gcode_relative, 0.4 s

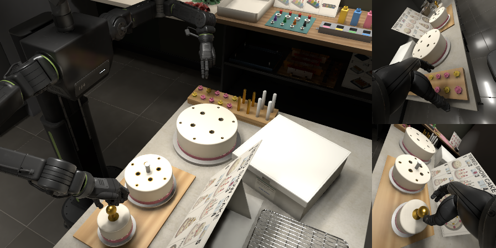R 501 -382 1058, 0 0 -100, 61 79 -1, 44, tips 13 11 104, 20 67 105, 5 68 105, -8 34 56, -18 32 50. L 421 352 1043, -1 3 -100, -52 86 3, 81, tips 13 11 103, 20 -89 104, 5 -89 105, -8 -33 56, -18 -33 50. Base. Camera 949 -733 1811, -37 64 -67, 88 48 -2

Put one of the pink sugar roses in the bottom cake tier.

T2 G91 G1 X-1.7 Y1.4 Z-8.3 A-0.8 B0.0 C-0.5 S80.6
